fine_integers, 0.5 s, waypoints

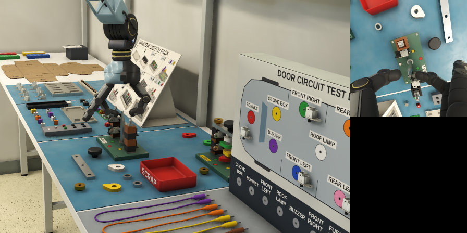R 658 95 111, 0 -9 -100, -89 46 -4, 32, tips 0 -29 158, 30 114 166, 0 26 160, -30 115 165. Base. Camera -37 -1268 564, 52 80 -28, 84 -54 4
65826,9482,11091,16113,-26439,1187,3208,0,-2947,15807,3034,11449,16567,0,2590,16018,-3034,11526,16491,0,0,0

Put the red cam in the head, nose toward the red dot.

78020,10026,12091,16013,-26430,1131,6865,0,-4871,17548,3034,12267,15914,0,4213,17477,-3034,12426,15691,-24,0,0
